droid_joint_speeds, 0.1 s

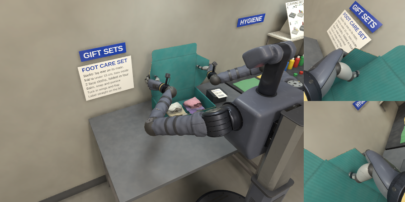R joints 87 34 -110 93 -6 -77 -161, 735 -190 1091, 94 34 -6, 34 -94 1, 22, tips 15 27 125, 21 64 125, 4 65 125, -12 65 122, -27 68 109. L joints 57 34 -65 90 157 63 -8, 749 189 1092, 92 -40 -5, -40 -92 -1, 20, tips 14 -30 124, 22 -64 125, 4 -64 125, -12 -65 122, -27 -68 109. Torso joints 719. Base. Camera -423 731 1809, 74 -33 -58, -43 -90 -3

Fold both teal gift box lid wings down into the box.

[-0.01, -0.07, 0.01, -0.07, 0.05, -0.13, -0.04, 0.73, 0.002, -0.010, 0.001, 0.000, 0.010, 0.000, 0.000, 0.013, 0.000, 0.000, 0.010, 0.000, -0.001, 0.012, 0.001, -0.01, -0.13, 0.01, -0.01, -0.07, 0.28, -0.02, 0.73, 0.005, 0.010, 0.000, 0.000, 0.000, 0.000, 0.000, -0.012, 0.000, 0.000, -0.010, 0.000, -0.004, -0.014, 0.001, -0.001, 0.000, 0.000, 0.00]
